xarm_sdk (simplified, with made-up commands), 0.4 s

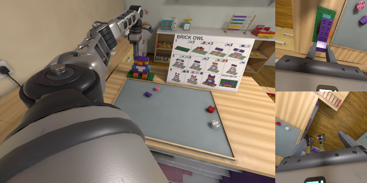R 496 -220 339, 0 0 -100, 0 -100 0, 110. L 408 659 165, 0 0 -100, -69 -72 0, 30. Base. Head 60 43. Camera 81 72 456, 36 63 -68, 87 -50 0
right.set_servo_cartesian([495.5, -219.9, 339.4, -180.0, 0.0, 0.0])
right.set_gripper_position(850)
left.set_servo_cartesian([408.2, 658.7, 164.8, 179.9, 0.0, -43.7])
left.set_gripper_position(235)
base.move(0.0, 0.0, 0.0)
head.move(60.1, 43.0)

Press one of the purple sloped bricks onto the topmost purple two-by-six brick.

right.set_servo_cartesian([495.5, -220.2, 339.3, -180.0, 0.0, 0.0])
left.set_servo_cartesian([409.3, 657.0, 162.7, 180.0, 0.0, -43.8])
left.set_gripper_position(159)
